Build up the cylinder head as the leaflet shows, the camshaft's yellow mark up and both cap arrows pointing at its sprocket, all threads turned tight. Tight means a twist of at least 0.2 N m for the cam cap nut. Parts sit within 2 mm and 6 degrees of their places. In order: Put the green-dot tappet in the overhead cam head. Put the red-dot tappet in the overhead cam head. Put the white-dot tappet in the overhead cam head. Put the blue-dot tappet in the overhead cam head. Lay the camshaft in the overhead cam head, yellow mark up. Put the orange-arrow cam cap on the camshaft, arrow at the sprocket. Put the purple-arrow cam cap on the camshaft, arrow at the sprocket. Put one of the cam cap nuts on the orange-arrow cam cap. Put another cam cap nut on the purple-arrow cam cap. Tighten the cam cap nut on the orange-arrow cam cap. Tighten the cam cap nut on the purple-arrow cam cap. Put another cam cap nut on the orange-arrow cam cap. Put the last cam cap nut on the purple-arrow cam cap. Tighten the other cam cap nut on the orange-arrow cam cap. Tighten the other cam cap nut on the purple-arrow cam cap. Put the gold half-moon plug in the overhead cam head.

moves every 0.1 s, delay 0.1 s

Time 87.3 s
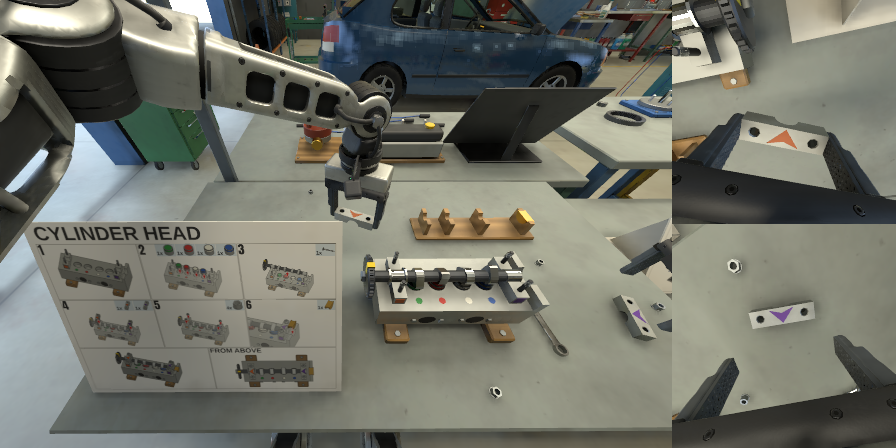C547 R648602294499600499471499404104e630533226 L512583330500600500413500549083e448508303 E500547

R513509494500503499500 L526479457499546500500
R504503498 L525493458499546500500
L524502460499544500500e517501499
Re499503500 L522505464500539499500
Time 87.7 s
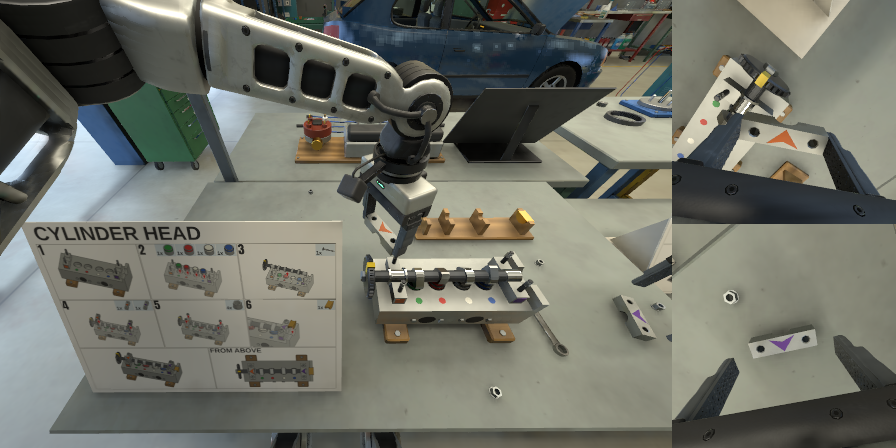C548 R653606292500600499468499405104e630533226 L523576310500600500471500596083e454504301 E500547

L516509474500528499500
L509511484500517500500
L504507493500508500500
hold
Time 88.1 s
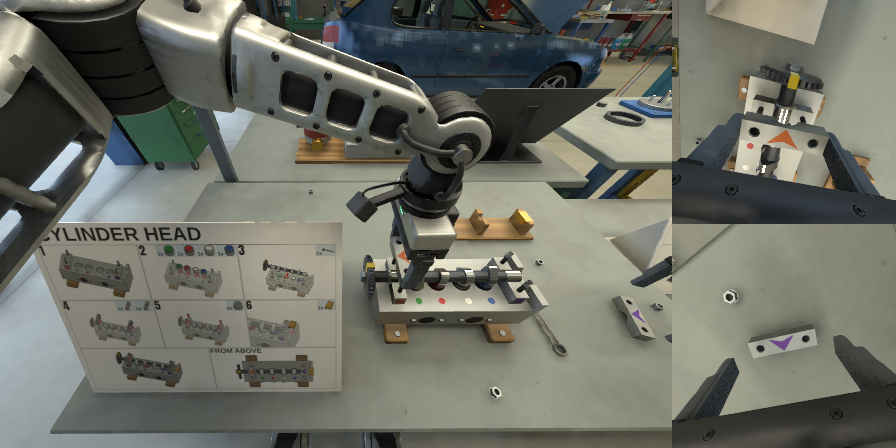C547 R653606292500600499468499405104e630534226 L528580302501600500500500600083e458506301 E500547

hold
L500500500
R500501500
R500509501 L500503500
R501517501 L500507501
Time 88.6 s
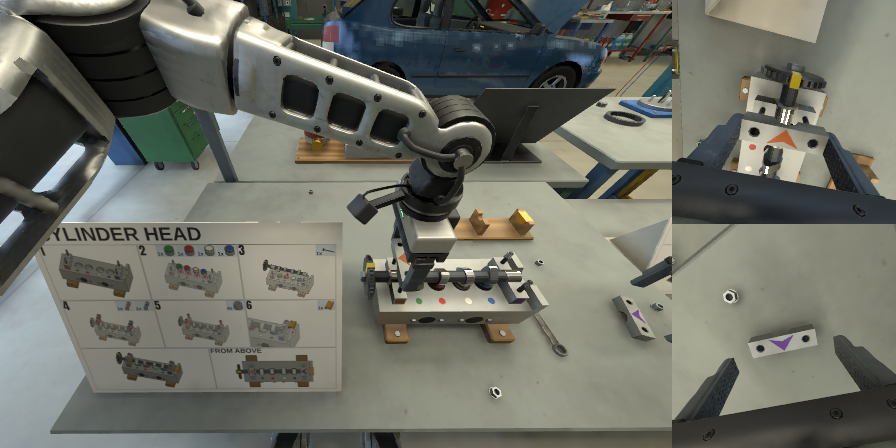C547 R653608292500600500468499405104e630534226 L528580302501600500500500600083e458506302 E500547

R501519501 L500509501
R500517501501500500500 L500509500
R500515500 L500511500
R500513500 L500514500
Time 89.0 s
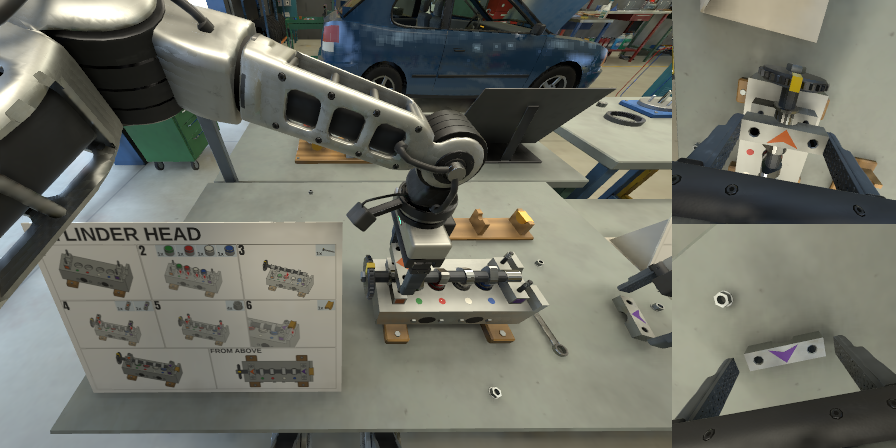C547 R653615292500600500468500405104e630533229 L528584302501600500500500600083e459507302 E500547

R500507500 L500514500
L500512500
L500508500
R500500500
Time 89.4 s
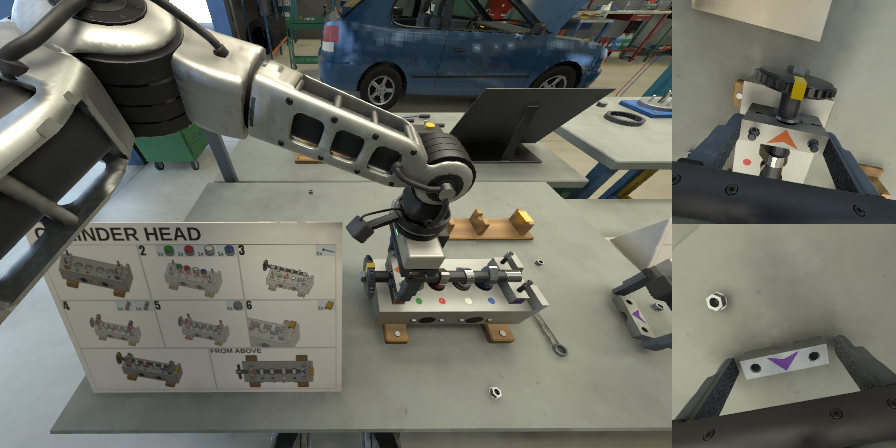C547 R653617292500600500468500405104e630533230 L528590302501600500500500600083e460511303 E500547

hold
R500501500500500500460
R500500500500500500460
R500500500500500500460
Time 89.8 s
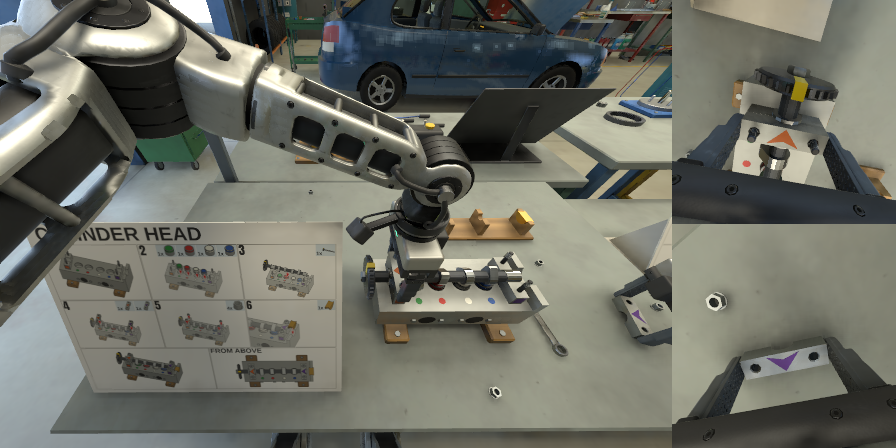C547 R653617292500600500468500405084e630533230 L528590302501600500500500600083e460511303 E500547

R500500501500500500490
R500499500500500500490
R500491500500500500490e501498498
R500483500e501498494
R499480500
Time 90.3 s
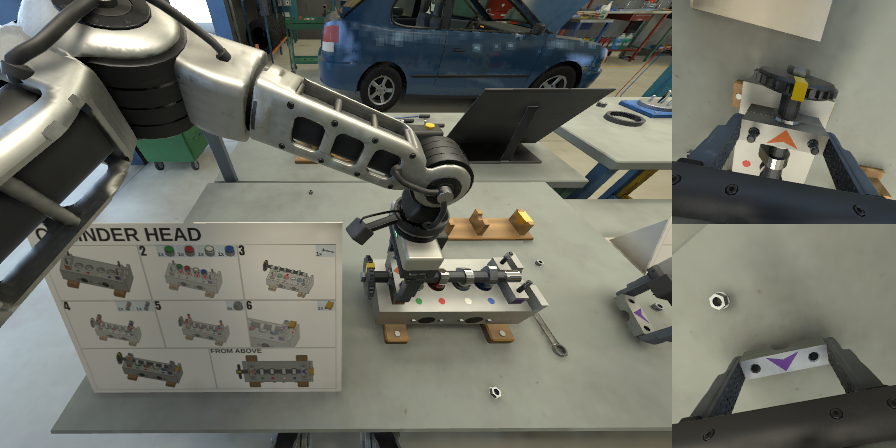C547 R653615292500600500468500405084e630533230 L528590302501600500500500600083e460511303 E500547

R500481500
R500487500
hold
hold
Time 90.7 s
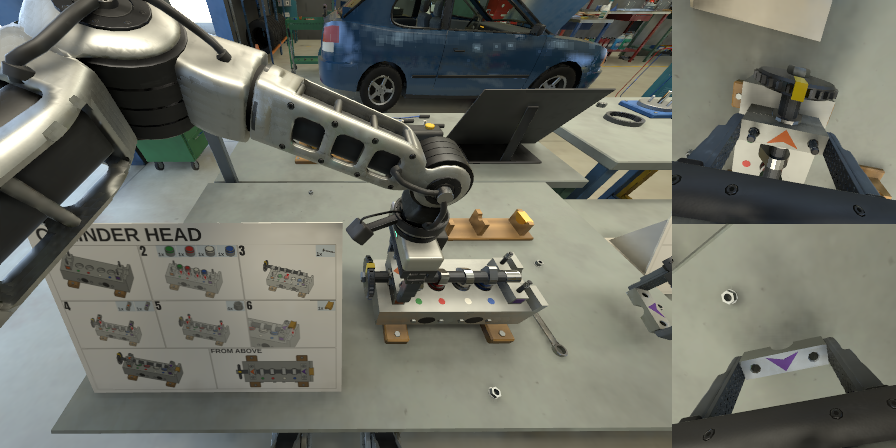C547 R653609292500600500468500405084e630533227 L528590302501600500500500600083e460511303 E500547

hold
L500500500500500500511
hold
hold
hold
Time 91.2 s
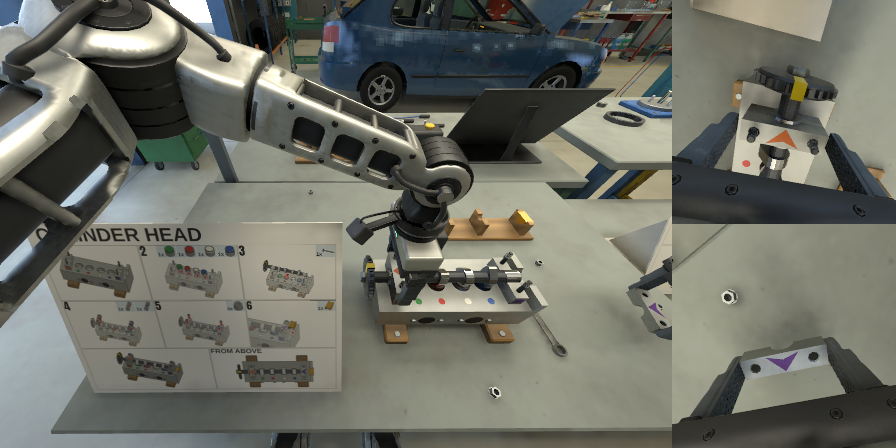C547 R653609292500600500468500405084e630533227 L528590302501600500500500600094e460511303 E500547

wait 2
R489495502500499500500 L500488500
R476489504500497500500 L498475500
R461481505500495500500 L488461501
R450476506500494500500 L477452502
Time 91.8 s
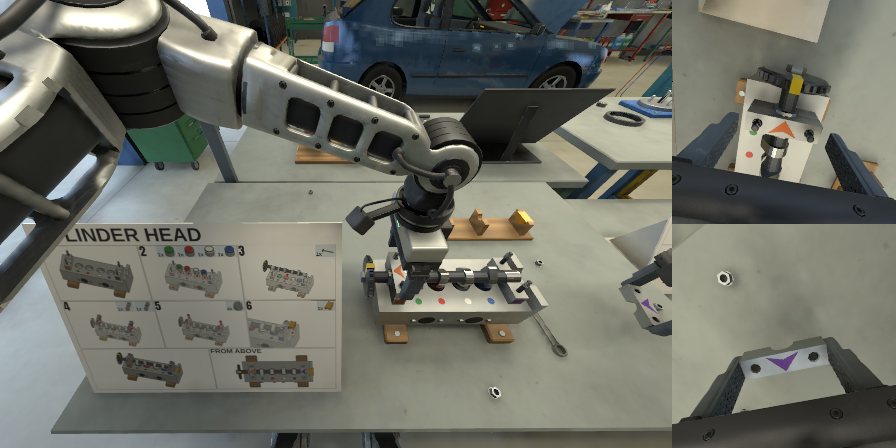C547 R643605294500600500472500404084e629533224 L526581302501600500500500600094e456506302 E500547

R443473507500493500500 L468449503
R441472507499492501500 L462451503
R442473507499492501500 L457455504
R442473508500492501500 L452460504e452483486
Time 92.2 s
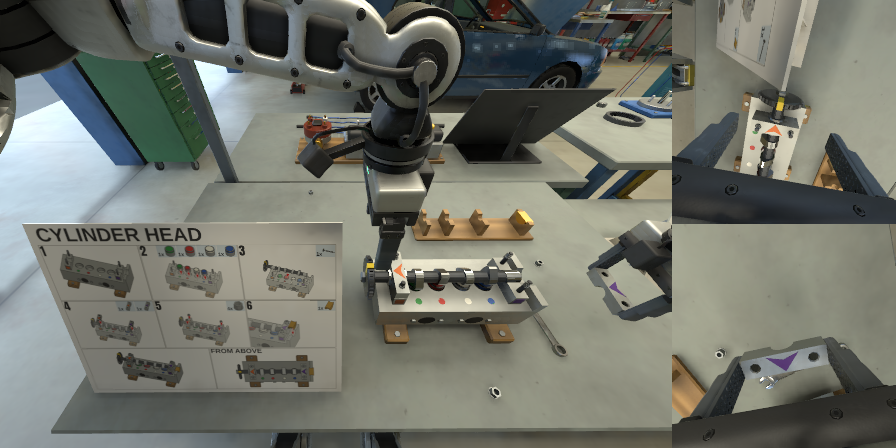C547 R622594296500600500481500402084e630533224 L513562303501600501500499600094e444498300 E500547

R441473508500493501500 L446470505e448489484
R441472508500493501500 L441481505e445497482
R441475508500492501500 L438489506e444504480
R444480507500492501500 L437493506499500501500e446509477
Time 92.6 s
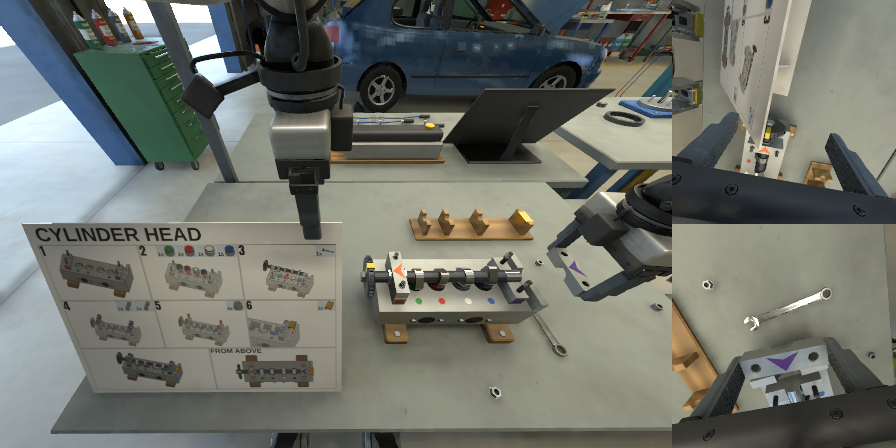C547 R597583300500600500492500400084e630530233 L490550306501600501500499600094e421493293 E500547

R457491505500494501500 L437496505e448513474
R473502504 L436498505e451516471
R487505502499499501500 L436499506e454518469
L436499506e459519467
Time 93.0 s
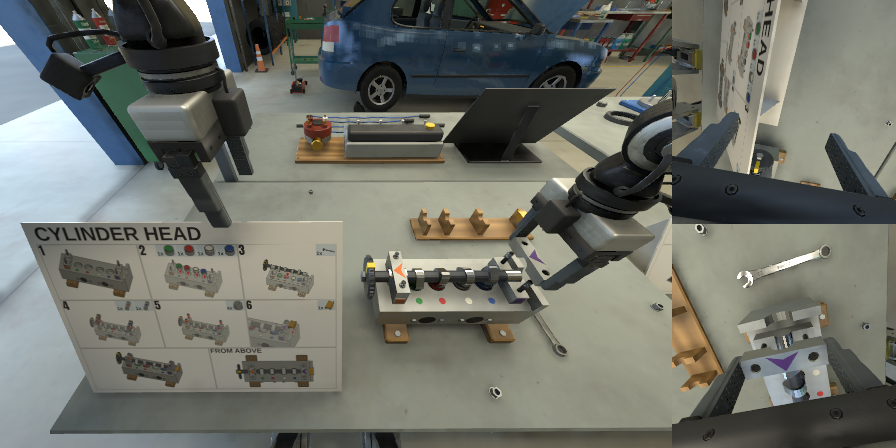C547 R581580302499600500499500400084e628526247 L460548308501600500500500600094e394500279 E500547

L436500506e464521466
L436500506e470521466
R500500500 L437500506e475520468
L440499506e480518471
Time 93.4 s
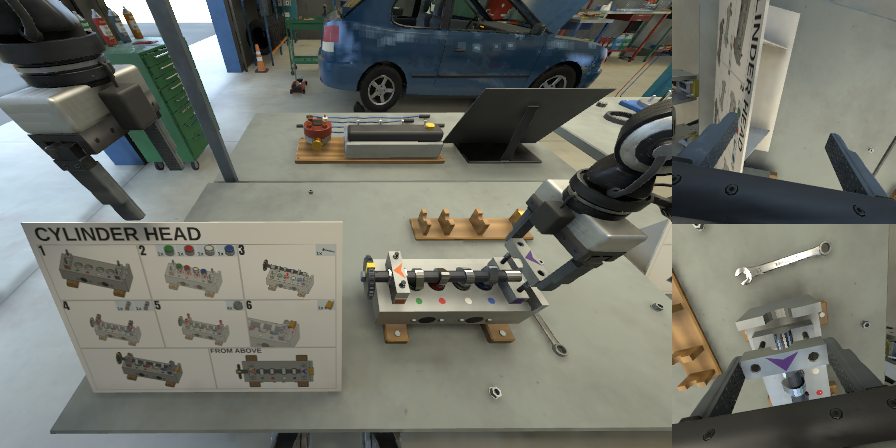C547 R581580302499600500499500400084e628526247 L436548310501600500500500600094e383507268 E500547

L451500504
L465500503
L482500502
hold
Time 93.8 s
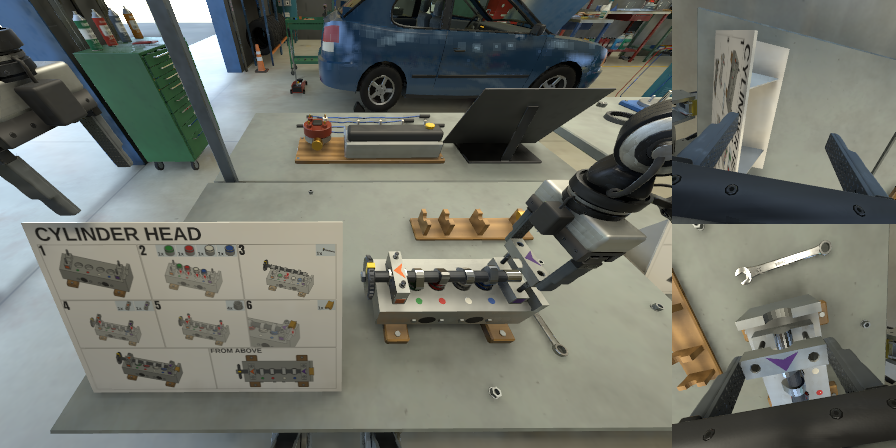C547 R581580302499600500499500400084e628526247 L418547312501600500500500600094e376514257 E500547

hold
L500501500
hold
hold
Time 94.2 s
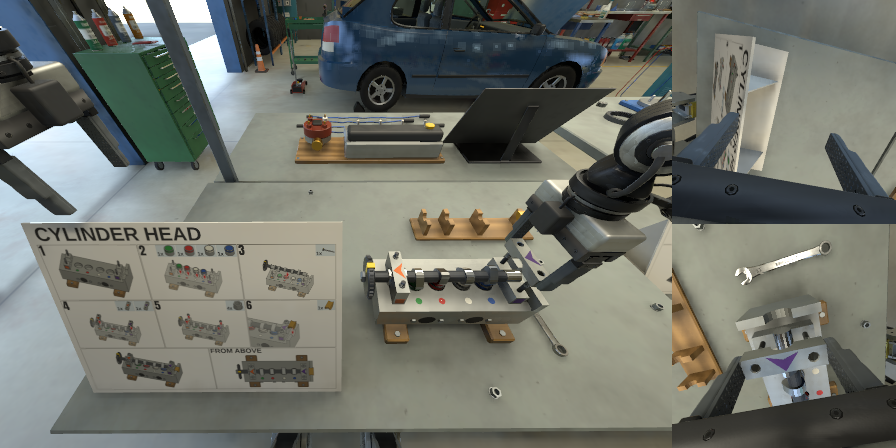C547 R581580302499600500499500400084e628526247 L418547312500600500500500600094e376514257 E500547

R500503500501499500500
R500506500
R500508500
R500509500
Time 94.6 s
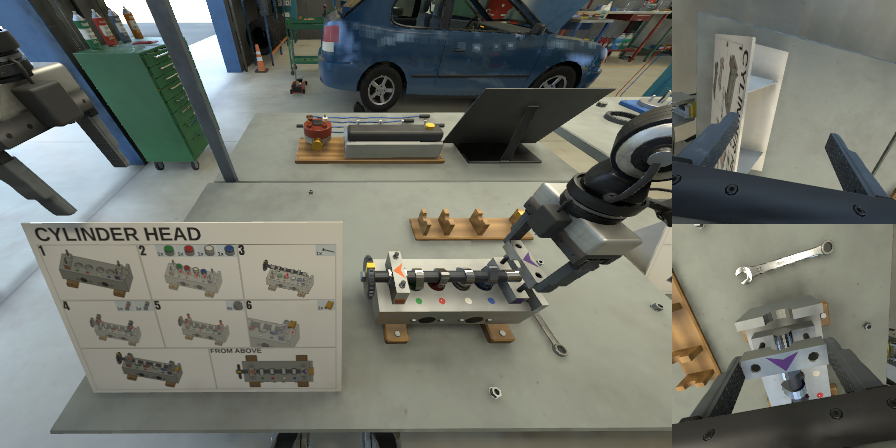C547 R581582302499600500500500400084e628526247 L418547312500600500500500600094e376514257 E500547

R500512500
R500514500
R500514500
R500512500
